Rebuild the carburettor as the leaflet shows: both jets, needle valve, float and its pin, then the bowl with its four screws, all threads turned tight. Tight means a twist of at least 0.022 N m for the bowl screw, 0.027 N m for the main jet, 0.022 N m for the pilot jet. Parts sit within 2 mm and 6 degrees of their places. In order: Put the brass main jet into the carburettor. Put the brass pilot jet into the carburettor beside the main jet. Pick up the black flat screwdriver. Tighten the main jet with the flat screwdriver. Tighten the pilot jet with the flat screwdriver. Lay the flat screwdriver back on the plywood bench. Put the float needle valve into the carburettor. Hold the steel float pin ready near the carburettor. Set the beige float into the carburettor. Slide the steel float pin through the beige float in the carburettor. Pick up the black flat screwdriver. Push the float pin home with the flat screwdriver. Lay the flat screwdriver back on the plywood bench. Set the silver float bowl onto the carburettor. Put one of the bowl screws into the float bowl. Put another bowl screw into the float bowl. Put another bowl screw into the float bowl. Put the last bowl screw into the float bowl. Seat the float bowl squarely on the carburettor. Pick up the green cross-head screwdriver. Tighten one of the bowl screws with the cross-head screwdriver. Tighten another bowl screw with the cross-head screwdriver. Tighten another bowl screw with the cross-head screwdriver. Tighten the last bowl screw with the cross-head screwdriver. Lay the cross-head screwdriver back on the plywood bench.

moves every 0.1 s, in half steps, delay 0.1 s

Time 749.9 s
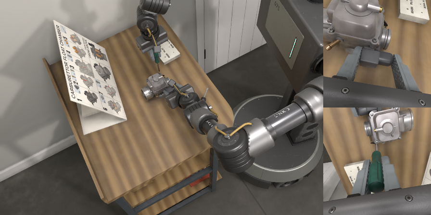C560 R462754453500600500414500450018e491661505 L474791437460557572587500549050e523719336

hold
hold
R498522498500484500500
R496538497500472500500
R498536500500476500500
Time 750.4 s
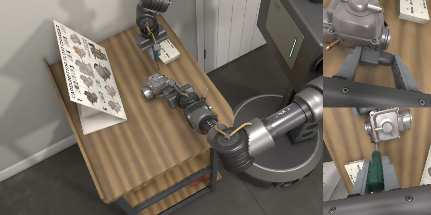C560 R462756453500600500417500444018e490663504 L474791437460557572587500549050e523719336

hold
R500502500
hold
R500502500
R500502500
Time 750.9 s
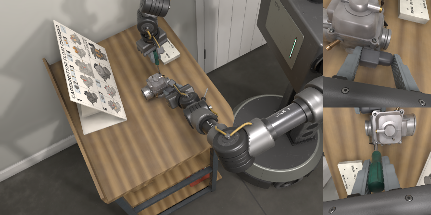C560 R462759453500600500421500439018e489664504 L474791437460557572587500549050e523719336

R500506500
R500508500
hold
R500504500
hold
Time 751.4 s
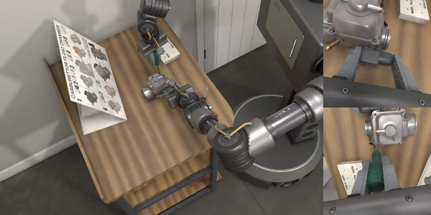C560 R462760453500600500421500439018e489664503 L474791437460557572587500549050e523719336

hold
R502506500498546500500
R504506501498594500500
R506508501498626500500
R506508499498628500500
R506508499498628500500
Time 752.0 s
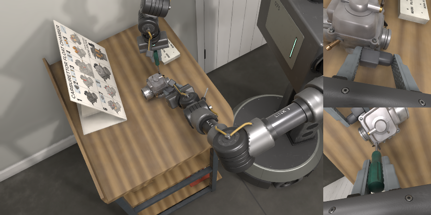C560 R463760453500600500400500505018e487669506 L474791437460557572587500549050e523719336

R505508497498628498500
R505508495498630498500
R503506494498628498500e496512499
R503506494498628500500e500500498
R503506494498628500500
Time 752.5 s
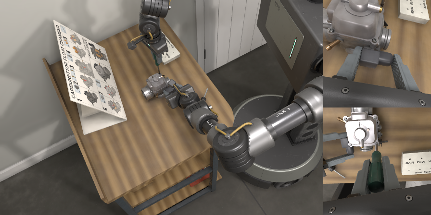C560 R464760452500600500446500584018e485673507 L474791437460557572587500549050e523719336

R501506492500630500500e499504496
R499506492498628500500e497506495
R499506492498628500500e501498496
R497506493498630500500e498504498
R497506493498630500500
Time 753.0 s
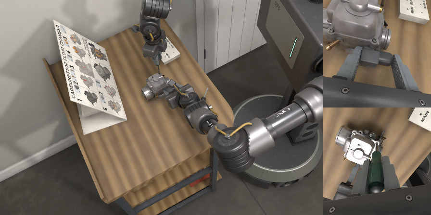C560 R464760451500600500558500582018e485672505 L474791437460557572587500549050e523719336

R495506495498630500500e496508497
R495506495498630500500e498504500
R494506497498628500500e500498498
R494506499498628500500e498506502
R494506499498630500500e499504504
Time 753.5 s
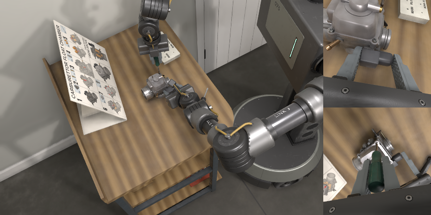C560 R463760450500600501599501489018e485672504 L474791437460557572587500549050e523719337

R494506501498630500500e497508506
R496506501498620500500
R496506501498580500500
R498506500498536500500
hold
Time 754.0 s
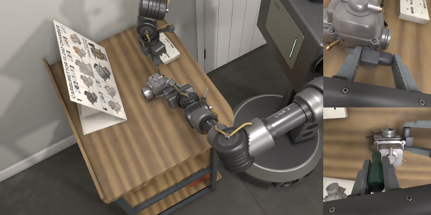C560 R462760451500600501563501422018e485674505 L474791437460557572587500549050e523719336

hold
R500500498e503492505
R500494500
R500492500
R500492498498492500500
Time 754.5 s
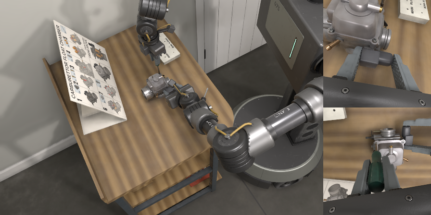C560 R462759451500600500562500421018e485673505 L474791437460557572587500549050e523719336

R502494498498452500500
R503496496500408500500
R504498499500380500500
R506500499500374500500
R506500501500374500500
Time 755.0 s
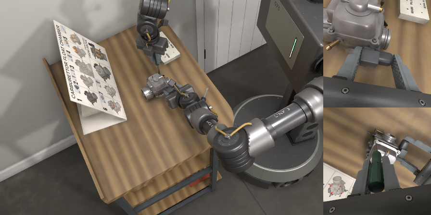C560 R462759450500600500596499471018e486671504 L474791437460557572587500549050e523719336

R506500499500374502500
R506500501500372502500e511476494
R506498503500374500500
R505498505500374500500
R503500505500372500500
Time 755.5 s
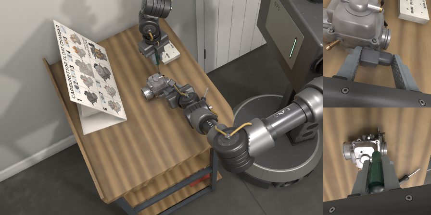C560 R464759451500600500572500570018e488666503 L474791437460557572587500549050e523719336

R501500504500374500500e506490503
R501500506500372500500e501500506
R501500506500374500500
R499500506500374500500e501496506
R497498506500374500500e499500506
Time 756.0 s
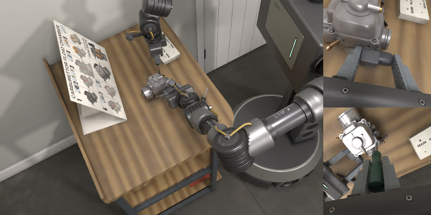C560 R464759452500600500463500593018e490663503 L474791437460557572587500549050e523719336

R497498506500372500500
R495500505500372500500e499504506
R496500501498374500500
R494500501498372500500e495508503
R494498499500374500500
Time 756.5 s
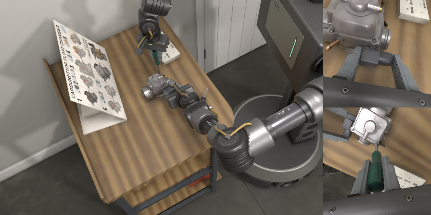C560 R463759453500600499401500512018e489664504 L474791437460557572587500549050e523719336

R494500499500372502500e496506499
R494500497500380502500e496506499
R496500499500420500500
hold
hold
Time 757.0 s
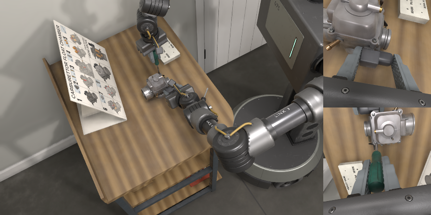C560 R462759453500600500421500439018e489664504 L474791437460557572587500549050e523719336

R502502500500500500500
hold
R500504500
R500506500
R500508500
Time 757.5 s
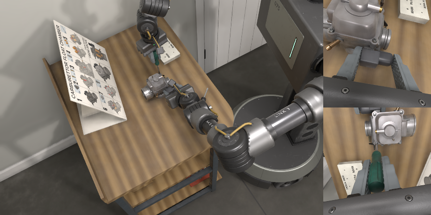C560 R462760452500600500421500439018e489665504 L474791437460557572587500549050e523719336

hold
hold
R502500502
R502496502
R502494502
hold
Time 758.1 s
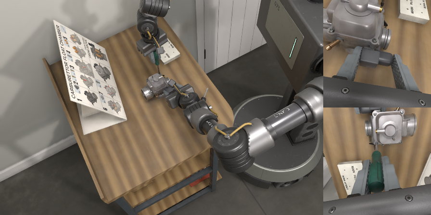C560 R462759453500600500421500439018e489664504 L474791437460557572587500549050e523719336

hold
R500500500
R500502500
R500504500
R500506500
R500508500
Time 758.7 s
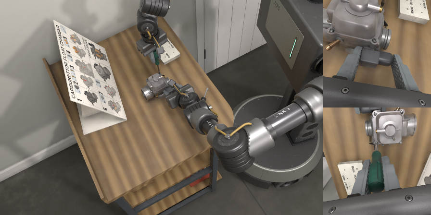C560 R462760453500600500421500439018e489665504 L474791437460557572587500549050e523719336

R500506500
hold
hold
R502504500500546500500
R504506501500594500500
R504506501500624500500
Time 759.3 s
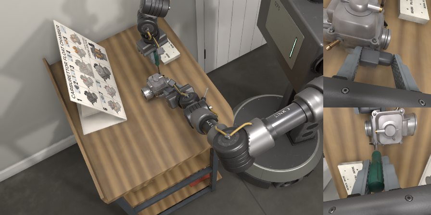C560 R462760453500600500416500446018e488665504 L474791437460557572587500549050e523719337

R504506499498630500500
R504506499498628500500
R505506497498628500500
R505506497498628500500e491524506
R505506495498630500500e498506500
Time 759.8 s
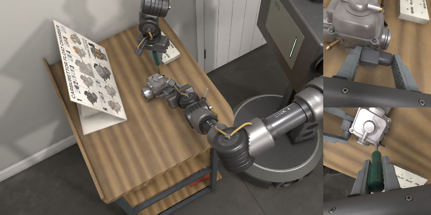C560 R463760453500600500411500545018e485671507 L474791437460557572587500549050e523719336

R503506494498628500500
R503506492498628500500e498506498
R501506492498628498500e499504496
R499506492498630500500e499504496
R499506494498628500500e499500496
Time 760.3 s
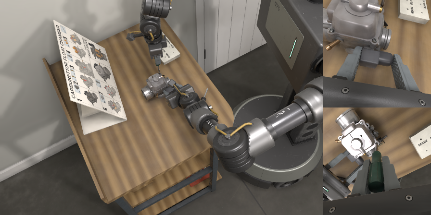C560 R464760452500600500498500600018e485672506 L474791437460557572587500549050e523719336

R497506493498628500500
R495506493498628500500e498504498
R495506495498628498500e499504496
R495506495498630500500
R494506497498630500500e498504502
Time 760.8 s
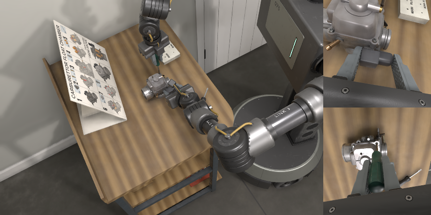C560 R463760450500600501591500541018e485673505 L474791437460557572587500549050e523719337

R494506499498630500500
R494506501498628500500e502498500
R494506501498630500500
R496506501498622500500e497510506
R496506501498582500500
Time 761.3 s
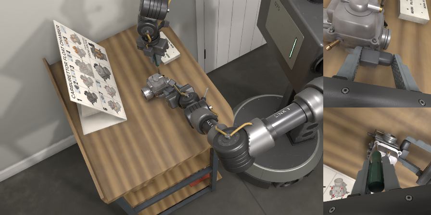C560 R462760450500600500586500448018e485673504 L474791437460557572587500549050e523719336

hold
R500506500498508500500
R500504498
R500498498
R500494498e497504504
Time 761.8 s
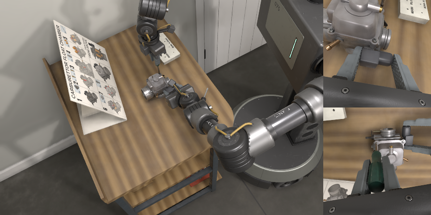C560 R462760451500600500562500421018e485674505 L474791437460557572587500549050e523719336

R500490498e497504506
R500492500498492500500
R502496500500452500500
R504498499500408500500
R507498497500380500500e510476492
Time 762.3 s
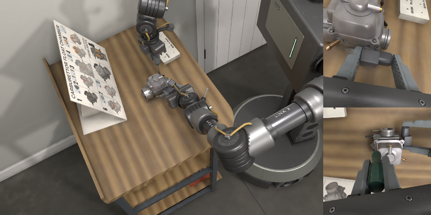C560 R462759451500600500576500435018e485673505 L474791437460557572587500549050e523719336

R506498499500376500500
R506498499500376502500
R506500501500372502500e511476494
R506500503500372500500
R506500503500374500500
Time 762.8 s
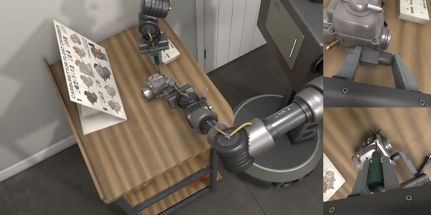C560 R463759450500600500594500534018e487667504 L474791437460557572587500549050e523719336

R504498503500376500500e513474494
R503500505500374500500
R501498506500372500500e508486501
R503500507500372500500
R499500508498374500500e498502510
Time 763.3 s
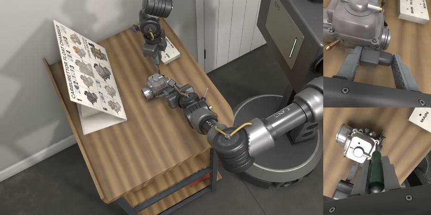C560 R464759451500600500516500599018e489663503 L474791437460557572587500549050e523719336

R499500506500372500500e501498508
R497500506500374500500e496506509
R497498504500372502500
R495498503500374500500e497506506
R495500503500372500500
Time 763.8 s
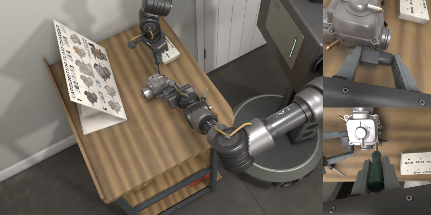C560 R464759453500600500421500561018e489663505 L474791437460557572587500549050e523719336

R496500501500372500500e495508503
R494500501500374500500
R494498499500372500500e501498496
R494500499500382500500e498504500
R496500497498420500500
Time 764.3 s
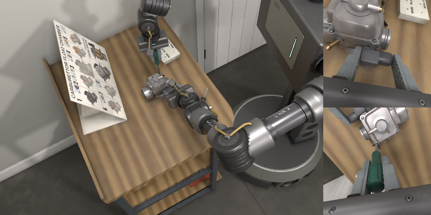C560 R462759453500600500408500460018e489664504 L474791437460557572587500549050e523719336

hold
hold
R502500500
R502502500
R500504500500498500500
R500506500
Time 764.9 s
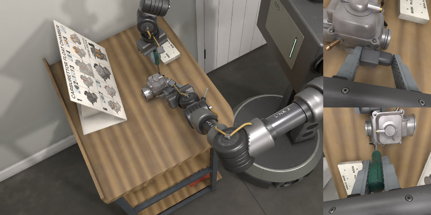C560 R462759453500600499421500439018e489665505 L474791437460557572587500549050e523719336

R500508500
hold
hold
hold
R502504500500548500500
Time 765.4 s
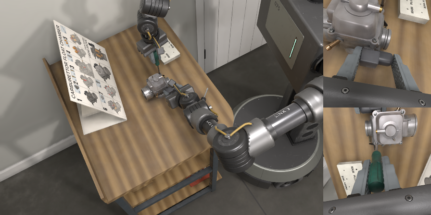C560 R462760453500600500421500438018e488665504 L474791437460557572587500549050e523719336

R504506501500596500500
R504506499500626500500
R504506499498626500500
R504506499498630500500
R505506497498628500500
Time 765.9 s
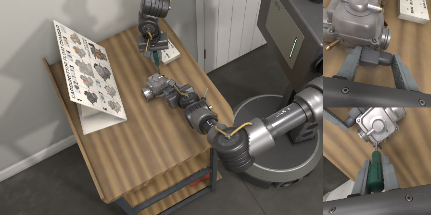C560 R463760453500600500401500515018e486670507 L474791437460557572587500549050e523719336

R505506497498630500500e493518505
R503506494498626500500e498506502
R503506494498628500500
R501506492498630500500e499502496
R501506492498630500500e498504498
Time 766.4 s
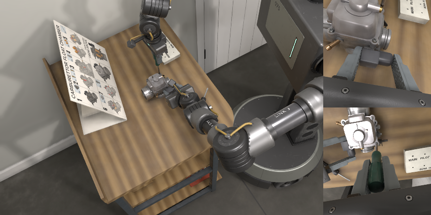C560 R464760452500600500466500594018e485673507 L474791437460557572587500549050e523719336

R499504492498628500500e501498494
R499504494498628500500e499504496
R497504493498630500500
R497504493498630500500e499504496
R495504495498630500500
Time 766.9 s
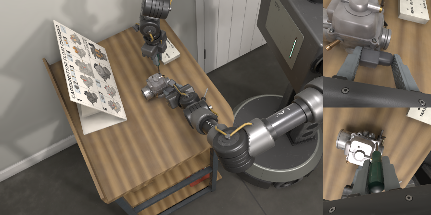C560 R464760451500600500566500575018e485673505 L474791437460557572587500549050e523719336

R495504495498628500500e501498496
R494504497498626500500e498502498
R494504499498628500500e500500500
R494504501498630500500e498504502
R494504501498628500500
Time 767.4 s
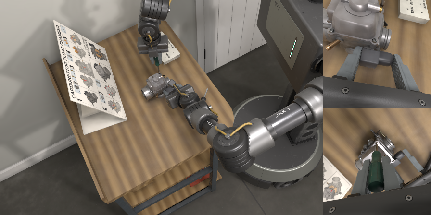C560 R463760450499600501599501488018e485672504 L474791437460557572587500549050e523719336

R494504501498620500500e499502504
R496504501498582500500
R498504500498538500500
hold
hold
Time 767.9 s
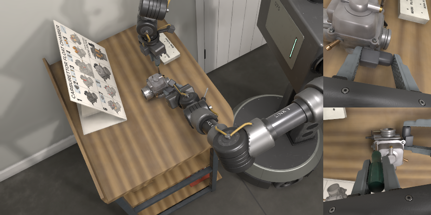C560 R462760451500600500562500422018e485673505 L474791437460557572587500549050e523719336

R500498500
R500492500
R500490500
R500490498498492500500
R502496498500452500500e507482495
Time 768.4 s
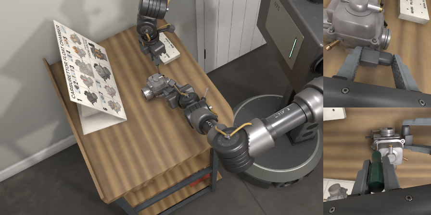C560 R462759451500600500562500421018e485672505 L474791437460557572587500549050e523719336

R504498499500408500500
R506500499500380500500
R506498499500374500500
R506500499500374500500
R506498501500374502500
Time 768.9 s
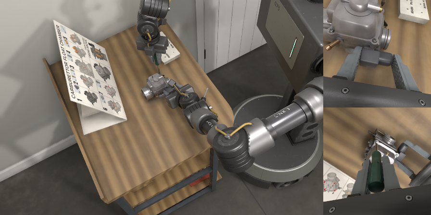C560 R463759450500600500598500482018e487668504 L474791437460557572587500549050e523719336

R506498501500374502500
R506500503500374500500e514476492
R503500505500372500500e507488497
R503500505500372500500
R501498506500374500500e498502510
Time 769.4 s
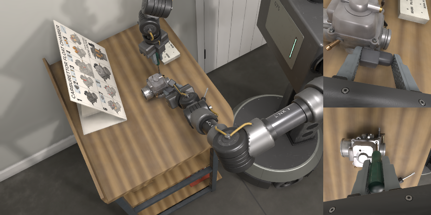C560 R464759451500600500555500584018e489663503 L474791437460557572587500549050e523719336

R501500506500374500500
R501500506500374500500e496506509
R499500506500374500500
R499498506500372500500e498504510
R497500506500374500500
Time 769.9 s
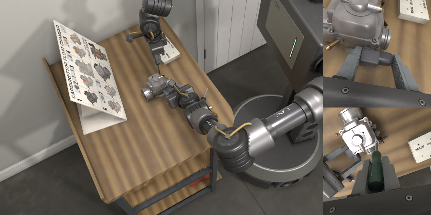C560 R464759452500600500463500593018e489664504 L474791437460557572587500549050e523719336

R495500503498374500500e499504506
R493500503498374500500
R494498501500374500500e497504504
R494498499500372502500
R496500499500374502500e498502498
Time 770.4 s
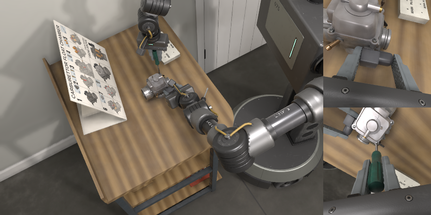C560 R463759453500600500400500502018e489664505 L474791437460557572587500549050e523719336

R496500499500380500500e496508499
R498500500500420500500
hold
hold
R500500500500500500500
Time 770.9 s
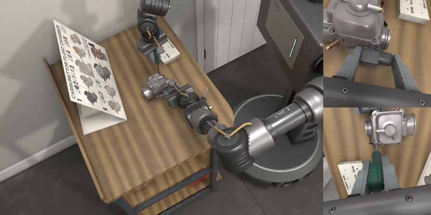C560 R462759453500600500421500439018e489665505 L474791437460557572587500549050e523719336

R500502500
R500504500
R500506500
R500508500
R500506500
R500504500500498500500
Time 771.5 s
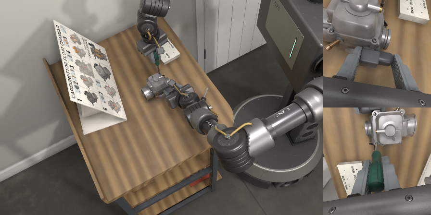C560 R462760453500600500421500439018e488665504 L474791437460557572587500549050e523719336

hold
hold
R502502500500548500500
R504504501500596500500
R504504499500624500500
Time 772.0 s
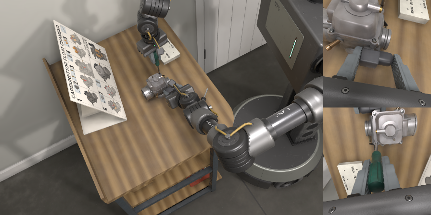C560 R462760453500600500412500453018e488667505 L474791437460557572587500549050e523719336

R504504499498628500500
R504504499498630500500
R505504497498630500500
R505504495498630500500e493516505
R505504495498628500500e498504502
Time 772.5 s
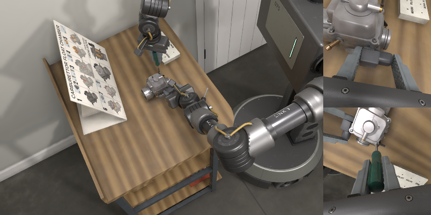C560 R464760453500600501417500555018e485673507 L474791437460557572587500549050e523719336

R503504494498628500500
R503504492498628500500e500502498
R501504492498628500500e501500496
R499504492500628500500e501498494
R497504491500630500500e499504496
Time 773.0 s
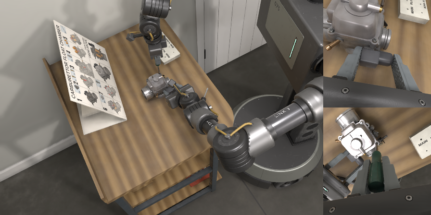C560 R464760452500600500508500600018e485672506 L474791437460557572587500549050e523719336

R497504493498628500500e496510497
R497504495498626500500e498502498
R495504495498628500500
R495504495498628500500e500500498
R494504497498628500500e500502498
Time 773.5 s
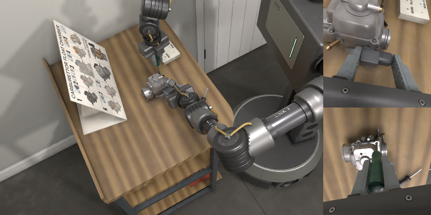C560 R463761450500600500591500541018e485673505 L474791437460557572587500549050e523719336

R494504499498630500500e500500500
R494504499498630500500e498504502
R494504501498628500500
R496504501498618500500e500500502
R496504501498580500500
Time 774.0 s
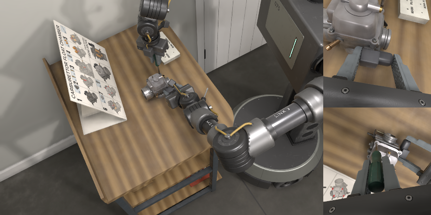C560 R462761450500600500585500448018e485673505 L474791437460557572587500549050e523719336

R498504500498538500500
hold
hold
R500498498
R500492498
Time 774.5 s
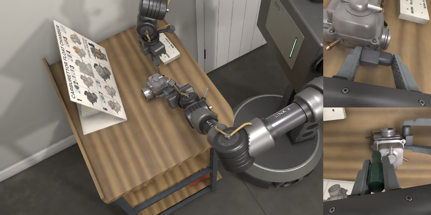C560 R462761451500600500561500421018e485672505 L474791437460557572587500549050e523719336

R500488498
R500490498500492500500
R502494500500452500500
R504498499500408500500
R506500499500380500500
